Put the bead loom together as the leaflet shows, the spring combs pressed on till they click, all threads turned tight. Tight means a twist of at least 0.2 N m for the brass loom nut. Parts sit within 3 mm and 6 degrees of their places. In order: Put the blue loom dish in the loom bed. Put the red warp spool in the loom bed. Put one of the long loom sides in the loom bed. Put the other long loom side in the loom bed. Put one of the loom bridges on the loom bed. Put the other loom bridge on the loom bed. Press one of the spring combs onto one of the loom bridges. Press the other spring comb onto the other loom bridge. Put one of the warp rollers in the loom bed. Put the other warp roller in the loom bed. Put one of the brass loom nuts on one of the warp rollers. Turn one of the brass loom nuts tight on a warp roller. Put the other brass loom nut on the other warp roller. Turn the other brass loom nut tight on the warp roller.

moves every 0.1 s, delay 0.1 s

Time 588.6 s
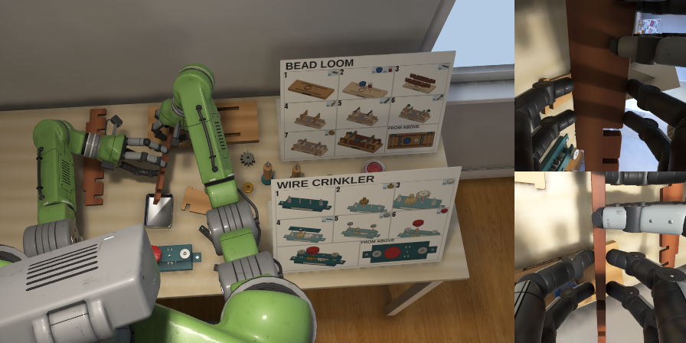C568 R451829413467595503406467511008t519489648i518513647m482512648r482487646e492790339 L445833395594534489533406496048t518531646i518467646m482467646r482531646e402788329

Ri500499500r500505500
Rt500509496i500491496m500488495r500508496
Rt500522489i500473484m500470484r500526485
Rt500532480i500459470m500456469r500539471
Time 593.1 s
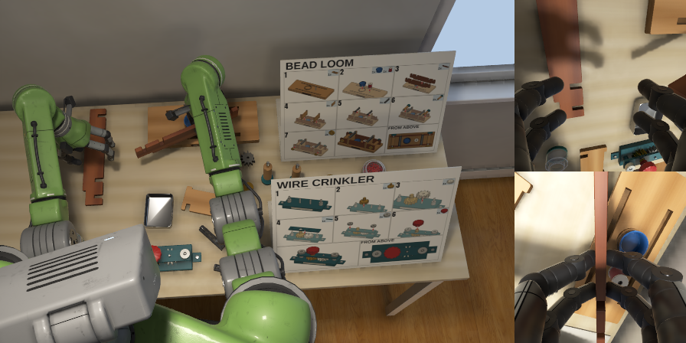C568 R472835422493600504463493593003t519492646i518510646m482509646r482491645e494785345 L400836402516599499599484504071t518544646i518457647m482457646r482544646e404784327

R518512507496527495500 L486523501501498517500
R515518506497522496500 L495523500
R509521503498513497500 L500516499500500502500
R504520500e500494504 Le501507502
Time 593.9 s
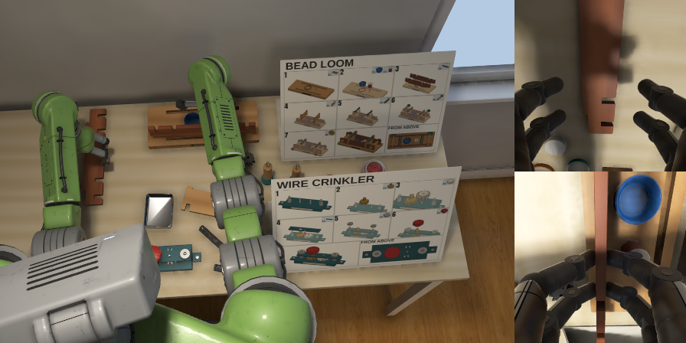C568 R478846425500600500494500600003t519492646i518510646m482509646r482491645e494779349 L396845403500600500600500506071t518544646i518457647m482457646r482544646e406790326

hold
R500501499501499499500
R499503499501498499500t500533479i500455465m500455466
R499504499
R500503498
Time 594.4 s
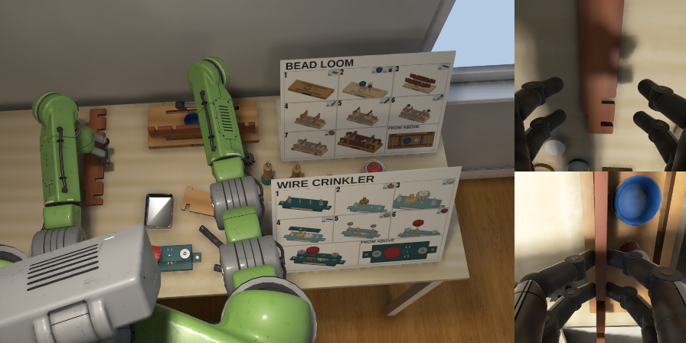C568 R478847425501600501492499600003t519492646i518510646m482509646r482491645e494779349 L396845403500600500600500506071t518544646i518457647m482457646r482544646e406790326

R500503498
R501504498
R501504499
R501504499
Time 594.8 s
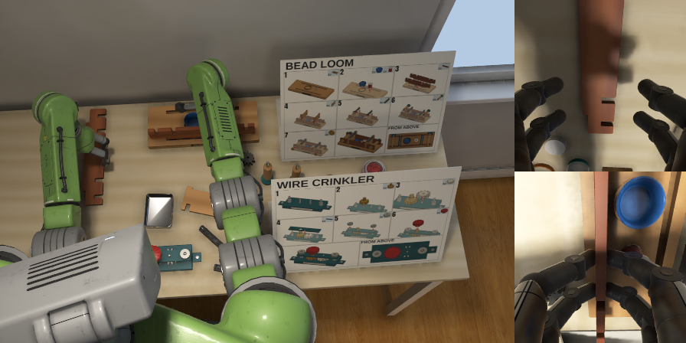C568 R478849425501600501492499600003t519492646i518510646m482509646r482491645e494779349 L396845403500600500600500506071t518544646i518457647m482457646r482544646e406790326

R501504498
R501506498
hold
R501506497500500499500
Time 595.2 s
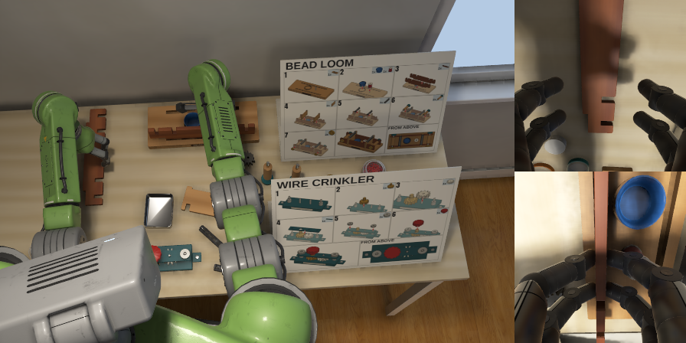C568 R478849426500600502492499600003t519492646i518510646m482509646r482490645e494778350 L396845403500600500600500506071t518544646i518457647m482457646r482544646e406790327

hold
R501500499500500500500
R501500498
hold
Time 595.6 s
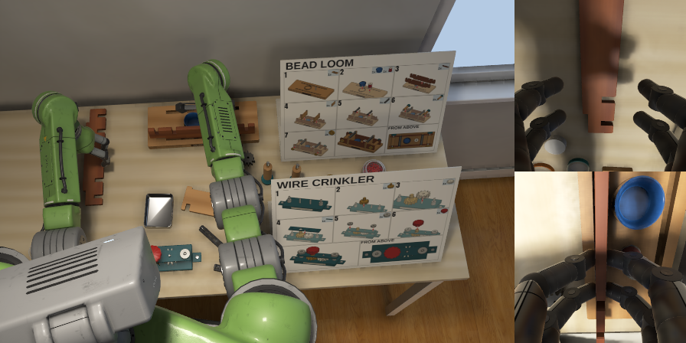C568 R478849426500600502492498600003t519492646i518510646m482509646r482491645e494779349 L396845403500600500600500506071t518544646i518457647m482457646r482544646e406790327

hold
hold
hold
hold
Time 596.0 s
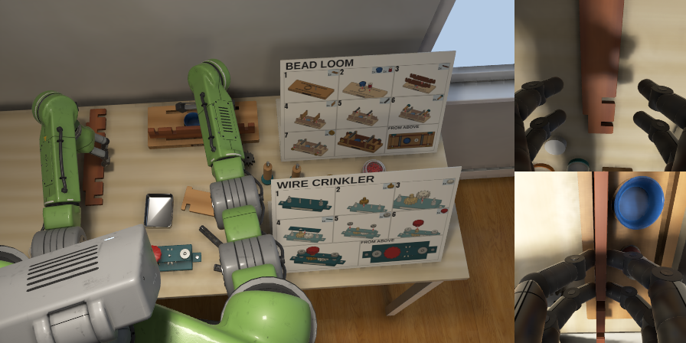C568 R478849426500600502492498600003t519492646i518510646m482509646r482491645e494779349 L396845403500600500600500506071t518544646i518457647m482457646r482544646e406790327

R501502497
hold
R501503497
hold
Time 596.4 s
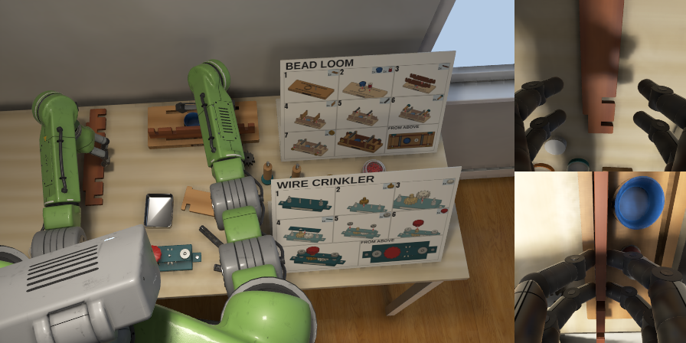C568 R478849426500600502492498600003t519492646i518510646m482509646r482491645e494780349 L396845403500600500600500506071t518544646i518457647m482457646r482544646e406790327

R501502497499500499500
R501501498
hold
R502501497
R502500495
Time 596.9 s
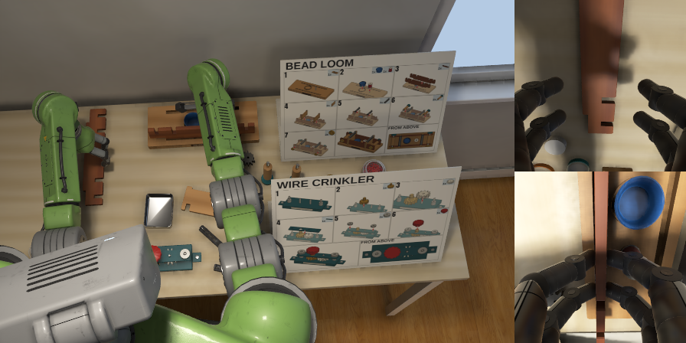C568 R478849426501600501492499600003t519492646i518510646m482509646r482491645e494779349 L396845403500600500600500506071t518544646i518457647m482457646r482544646e406790327

R501500496
R500499497
R499499499
R500501499
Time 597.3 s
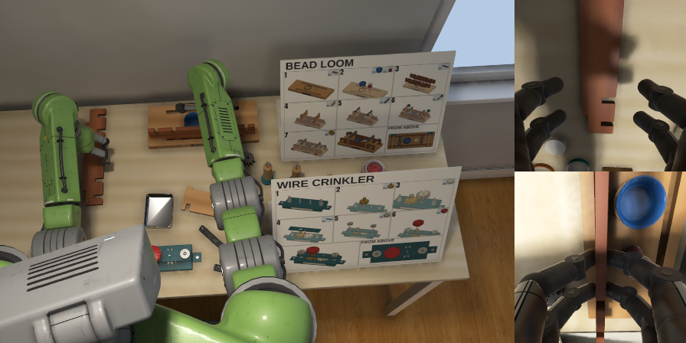C568 R478849425501600501492499600003t519492646i518511646m482509646r482490645e494780349 L396845403500600500600500506071t518544646i518457647m482457646r482544646e406790327

R500502499
hold
R501502498
R501503498
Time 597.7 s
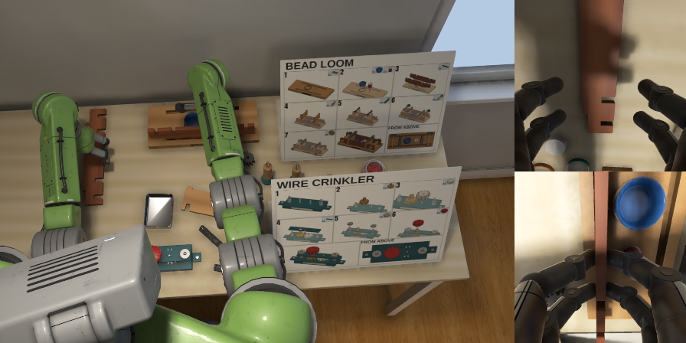C568 R478849425500600501492499600003t519492646i518510646m482509646r482491645e494779349 L396845403500600500600500506071t518544646i518457647m482457646r482544646e406790327

R501503498
R501504497
Rt500532479i500455464m500456467r500543466
R501503498
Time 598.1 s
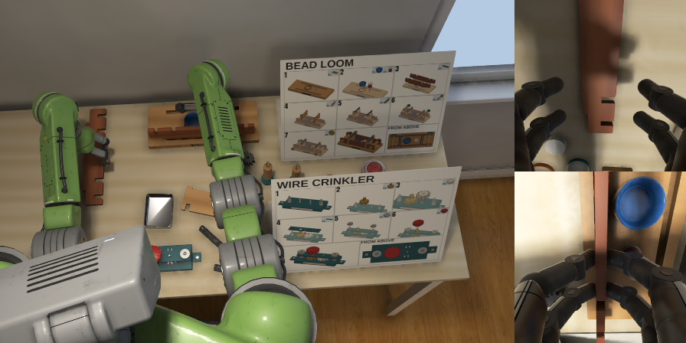C568 R478849425500600501492499600003t519492646i518510646m482509646r482491645e494779349 L396845403500600500600500506071t518544646i518457647m482457646r482544646e406790327

R500502499
hold
R501500498500500502500
R501501498500500504500
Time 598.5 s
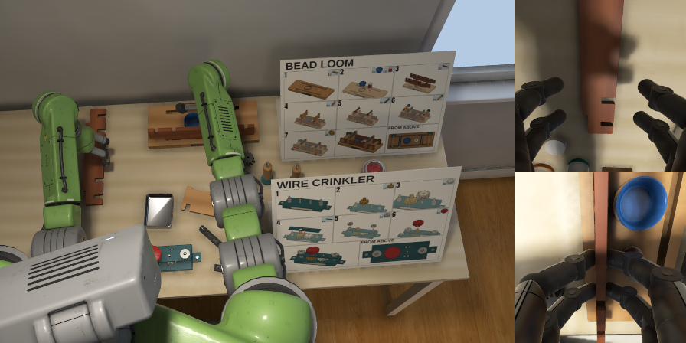C568 R478850425500600501491499600003t519492646i518510646m482510646r482491645e494779349 L396845403500600500600500506071t518544646i518457647m482457646r482544646e406790327

R502502498499499505500
R501502499499499505500
R501503498499499504500
hold
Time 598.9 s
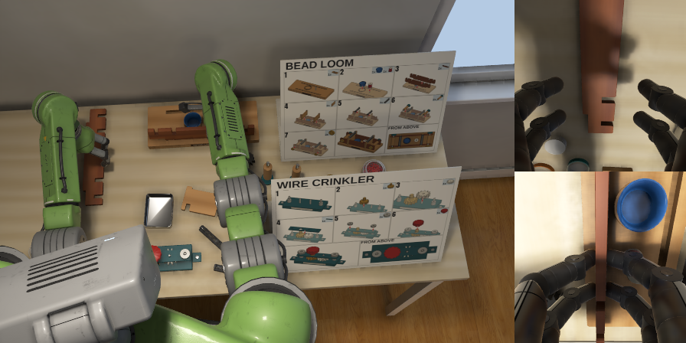C568 R478850426493600500491500600003t519492646i518510646m482509646r482490645e496778350 L396845403500600500600500506071t518544646i518457647m482457646r482544646e406790327

R500504498499500499500
R500504498499501496500
R500505497499501494500
R500505497499501494500
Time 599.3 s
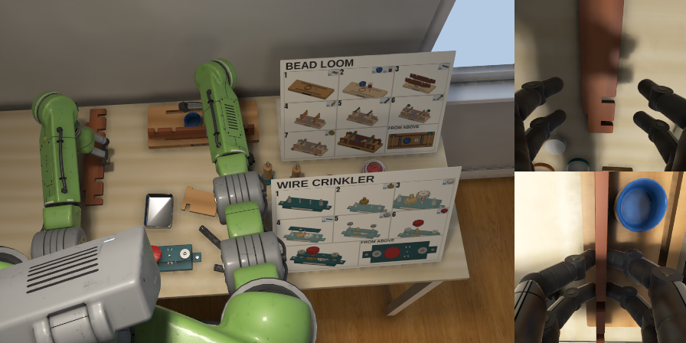C568 R478851426496600499491501600003t519492646i518510646m482509646r482491645e494776352 L396845403500600500600500506071t518544646i518457647m482457646r482544646e406790327

R500505496499501496500
R501505496499501499500
R501500499500500501500
hold
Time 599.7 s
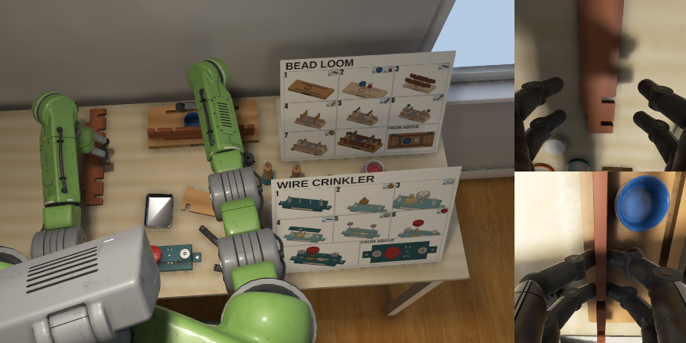C568 R478851426499600498492502600003t519492646i518510645m482510646r482491645e494775352 L396845403500600500600500506071t518544646i518457647m482457646r482544646e406790327

R501500499
hold
hold
R501499498500500500500
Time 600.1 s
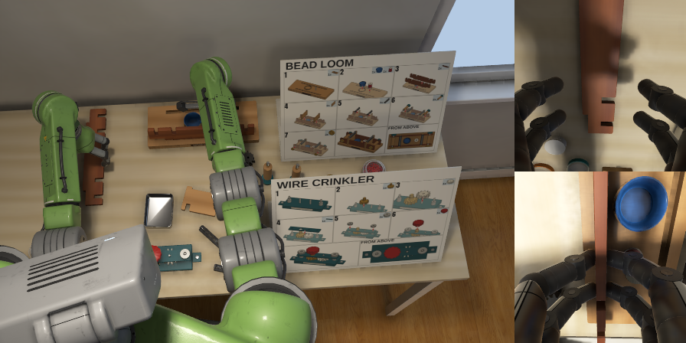C568 R478850426499600498492502600003t519492646i518510645m482510646r482491645e494775352 L396845403500600500600500506071t518544646i518457647m482457646r482544646e406790327

hold
hold
hold
R501499498500500500500
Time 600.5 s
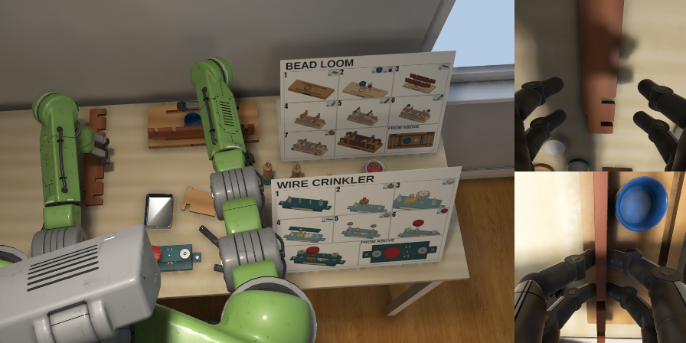C568 R478850426498600498491502600003t519492646i518510645m482509646r482491645e494775352 L396845403500600500600500506071t518544646i518457647m482457646r482544646e406790327

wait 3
Rt499525486i500463476m500464478r500535477
Rt500509496i500486494m500486494r500513494
Rt500499500i500500501m500500501r500500501
Rt500499500i500501500m500501500r500499500
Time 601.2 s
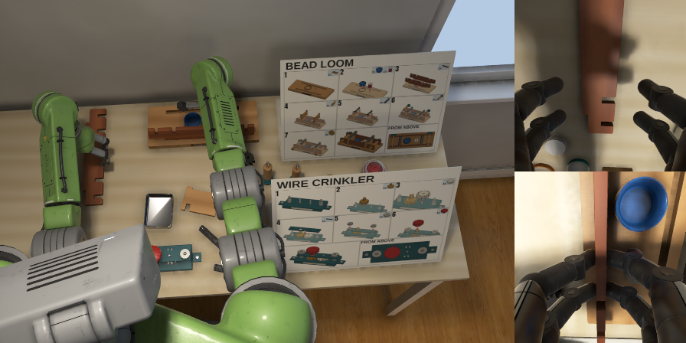C568 R478850426498600497491502600005t519490646i518511646m482510647r482490646e494774352 L396845403500600500600500506071t518544646i518457647m482457646r482544646e406790327

Rt500499499i500501499m500501499r500499499
Rt500499499i500501499m500501499r500499499
Rt500494500i500505500m500506500r500495500
Rt500493500i500507500m500507499r500493500
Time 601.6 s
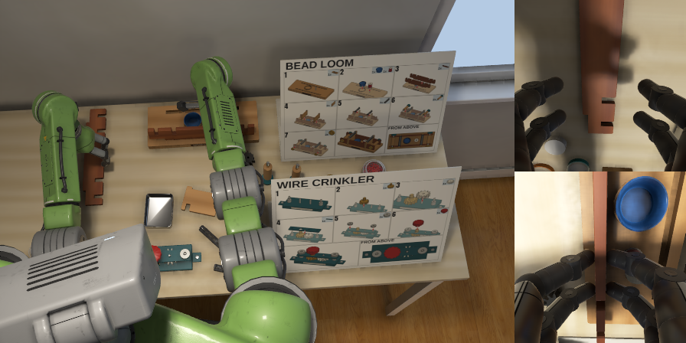C568 R478851426498600497491502600012t519487646i518514646m482513647r482486646e494774352 L396845403500600500600500506071t518544646i518457647m482457646r482544646e406790327

Ri500505501m500505500r500495501
Rt500498500i500501500m500502500
Rr500500501
Ri500499500
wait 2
R501499497501501500500
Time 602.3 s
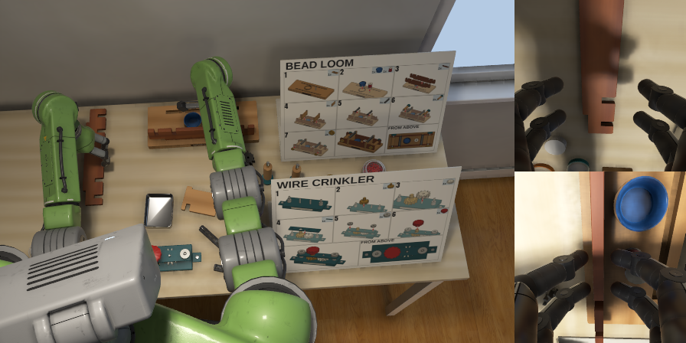C568 R478851426498600497491502600021t519482646i518518646m482518646r482482647e494774352 L396845403500600500600500506071t518544646i518457647m482457646r482544646e406790326

R501500497502501499500
R501500496503501500500
hold
R501500497501501501500
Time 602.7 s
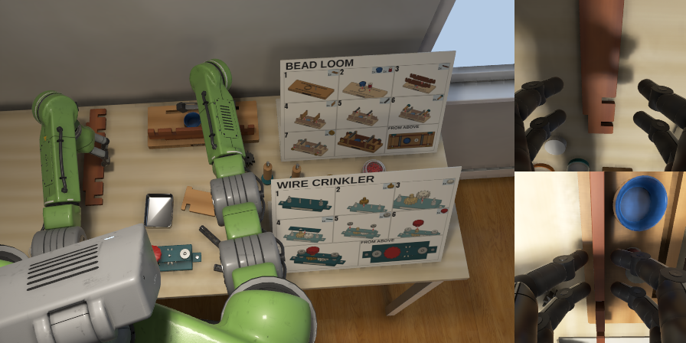C568 R478851425498600500493499600021t519482646i518518646m482518646r482482647e494779349 L396845403500600500600500506071t518544646i518457647m482457646r482544646e406790326

hold
Rt500504500i500496500m500496500r500506499
hold
Rt500504500i500495500m500495500r500505500
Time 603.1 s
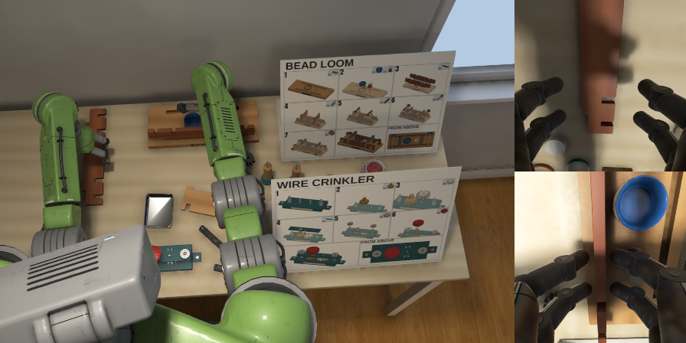C568 R478851425498600501493499600015t519485646i518515646m482516646r482486646e495779349 L396845403500600500600500506071t518544646i518457647m482457646r482544646e406790327

Rt500504500i500495500m500495500r500504500
Rt500504500i500495500m500495500r500504500
Rt500504500i500495500m500495500r500505500
Rt499500500i500498499m500499499r500501499
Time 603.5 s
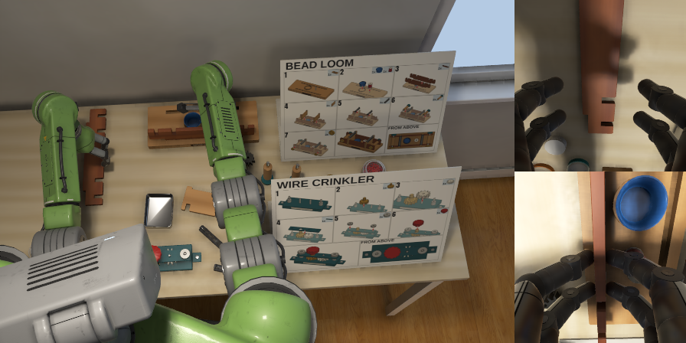C568 R478851425498600501493499600008t519488647i518512647m482512647r482488647e494779349 L396845403500600500600500506071t518544646i518457647m482457646r482544646e406790326

Rt500512494i500481490m500481490r500519490
Rt500525486i500464477m500465477r500536477
Rt500532478i500456465m500456466r500545465
R502498499t500531479i500457466m500457467r500544466
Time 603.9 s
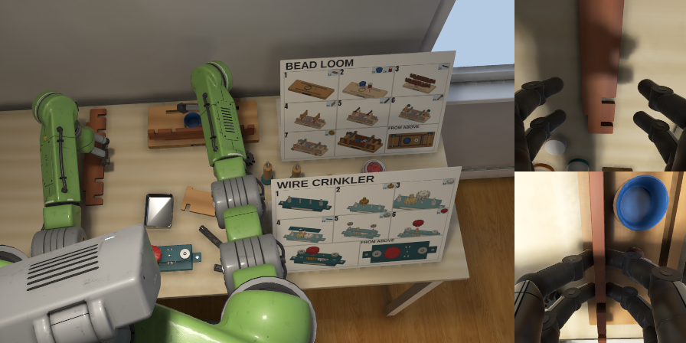C568 R478851425498600501493499600003t519490645i518510646m482510645r482491646e494779349 L396845403500600500600500506071t518544646i518457647m482457646r482544646e406790327

R504498499t500530480i500457467r500543467
R504498499
R502500498500500499500
R501501498500500497500
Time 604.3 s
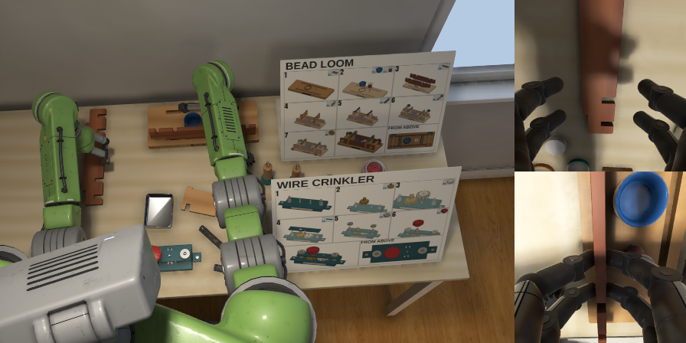C568 R479851426498600501493499600003t519491645i518510646m482510645r482491645e495779350 L396845403500600500600500506071t518544646i518457647m482457646r482544646e406790326

R500502498501500497500
R501502498501500498500
hold
hold
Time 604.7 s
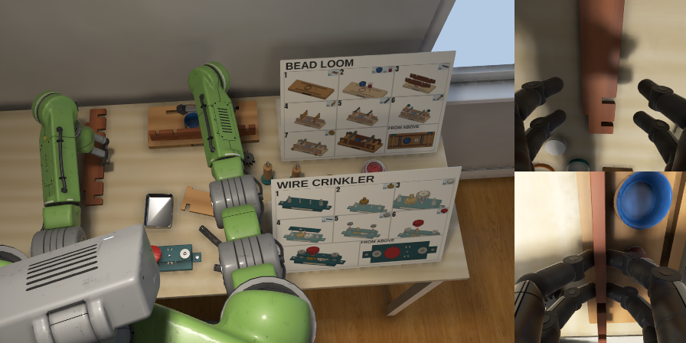C568 R478852425501600501493499600003t519491645i518510646m482510645r482491645e494779349 L396845403500600500600500506071t518544646i518457647m482457646r482544646e406790326

hold
Rt500516492i500475487m500475487r500525487
Rt500501500i500499500m500499500r500501500
Rt500499500i500501500m500501500r500499500
Rt500499500i500501500m500501500r500499500
R501499498t500499499i500501499m500501499r500499499
Rt500498499i500502499m500501499r500498499
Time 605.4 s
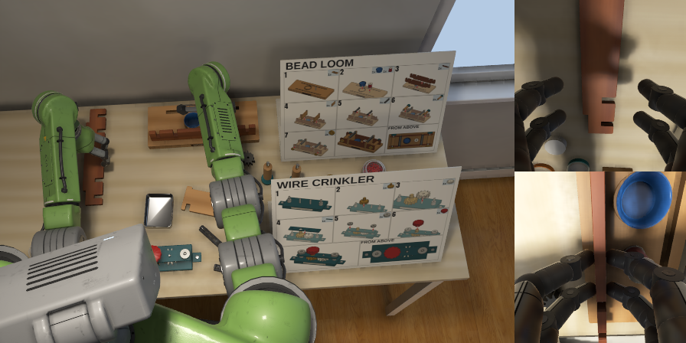C568 R479852425502600501493499600009t519488646i518513646m482513646r482488646e494779349 L396845403500600500600500506071t518544646i518457647m482457646r482544646e406790327

Rt500497499i500503499m500503499r500497499
hold
Rt500498501i500503501m500503501r500497501
Rr500497501
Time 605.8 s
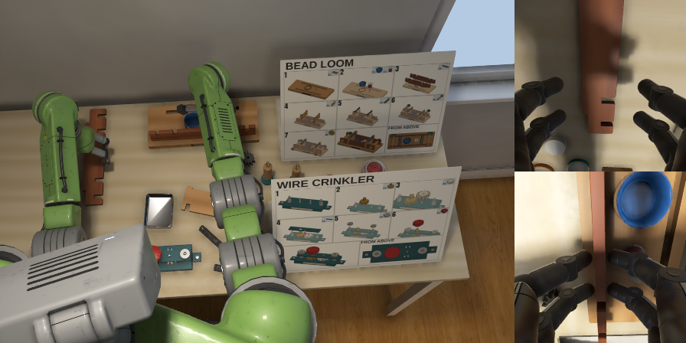C568 R479852425501600501493499600015t519485645i518515645m482515645r482485645e494779349 L396845403500600500600500506071t518544646i518457647m482457646r482544646e406790327

Rt500499501
hold
Ri500501500
Ri500502500
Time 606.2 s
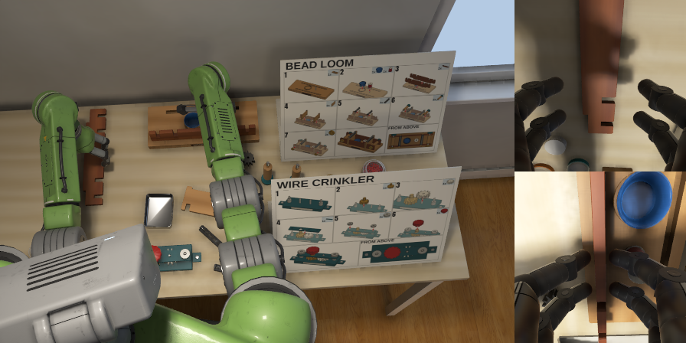C568 R478852425501600501493499600016t519484646i518516646m482517646r482483646e494779349 L396845403500600500600500506071t518544646i518457647m482457646r482544646e406790327

hold
R501493498 L501505499
R501483498 L500515499
R501474499t500499500m500501500 L500523499
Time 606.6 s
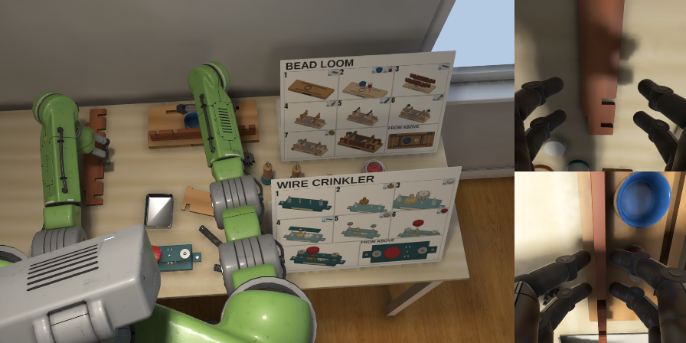C568 R478849425501600501493499600018t519484646i518518646m482517646r482483646e494780349 L396848403500600500600500506071t518544646i518457647m482457646r482544646e406791327

R501470499 L500524499
R500469499r500499500 L501524499
R500471498t500499500 L501523499
R501477498 L501520499
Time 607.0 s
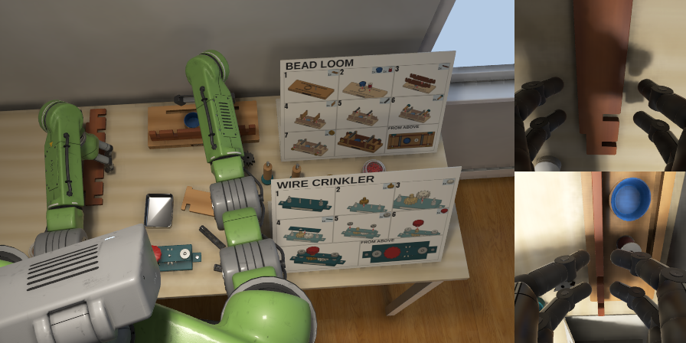C568 R478837426501600502493498600019t519483646i518518646m482517646r482482646e494779349 L396859403501600499600500506071t518544646i518457647m482457646r482544646e406794327

R501488498 L500514499
L501508498
hold
L501503498
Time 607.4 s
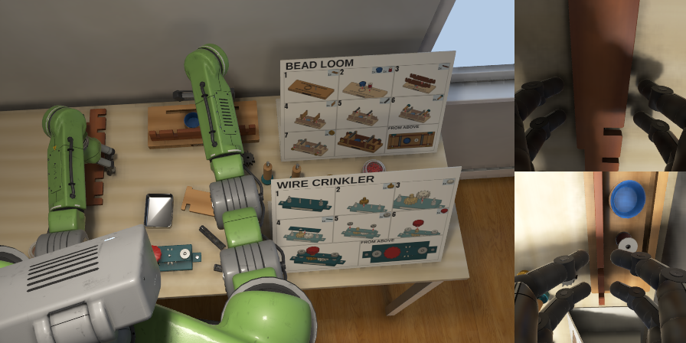C568 R479834425501600501493499600020t519482646i518518646m482517646r482482646e494778349 L396862403500600500600500506071t518544646i518457646m482456646r482543646e406795326

L501503498500500500500i500499500
Lt500494500i500506500m500506500r500494500
Lt500489500i500511500m500511500r500488500
Lt500489500i500512500m500512500
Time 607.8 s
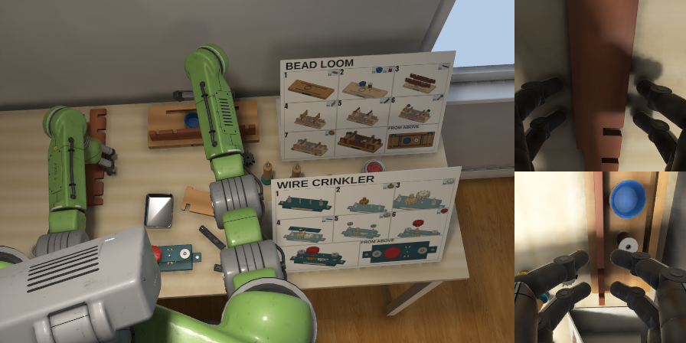C568 R479834425501600501493499600020t519482646i518518646m482517646r482482646e494778349 L396862403500600500600500506062t518538646i518460646m482460646r482541646e406795326

Lt500498500i500505500m500505500r500495500
Lt500492498i500513498m500513498r500487498
Lt500484496i500523495m500523495r500477495
Lt500480495i500528492m500527492r500473493
